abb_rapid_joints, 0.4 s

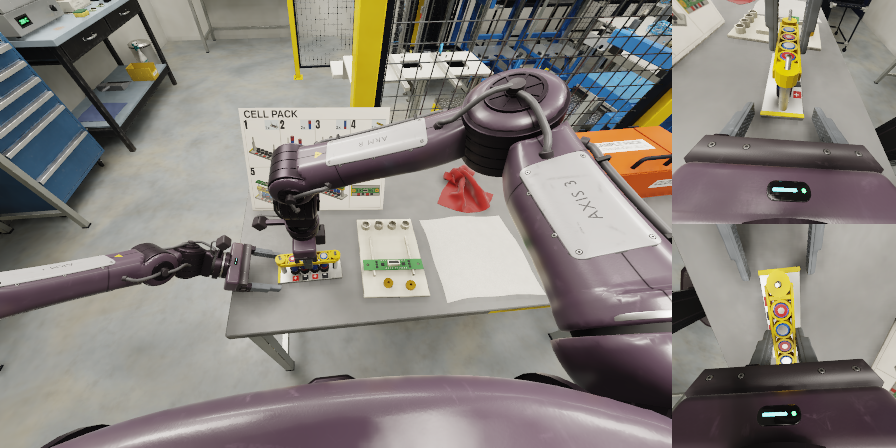R joints 100 4 -113 89 -67 10 85, 446 33 74, 0 0 -100, 100 0 0, 31. L joints 76 57 -122 94 -5 40 -133, 444 120 20, 1 -89 -46, -100 -1 0, 84. Torso joints 770. Base. Head -6 53. Camera 130 -5 623, 60 -6 -80, -10 -100 0
T_ROB_R: MoveAbsJ [99.8,4.1,-113.5,89.3,-67.0,9.8,85.0], vmax, fine, tool0;
T_ROB_R: g_MoveTo 31.0;
T_ROB_L: MoveAbsJ [76.1,57.5,-121.6,93.5,-5.5,39.8,-132.8], vmax, fine, tool0;
T_ROB_L: g_MoveTo 84.0;
Set_torso [770.0];
Set_base [0.0,0.0,0.0];
Set_head [-5.6,52.7];

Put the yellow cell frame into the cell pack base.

T_ROB_R: MoveAbsJ [99.3,4.0,-113.8,89.0,-66.7,9.5,84.8], vmax, fine, tool0;
T_ROB_R: g_MoveTo 0.0;
T_ROB_L: MoveAbsJ [75.9,57.4,-121.6,93.4,-5.4,39.8,-132.8], vmax, fine, tool0;
Set_base [0.0,0.1,0.0];
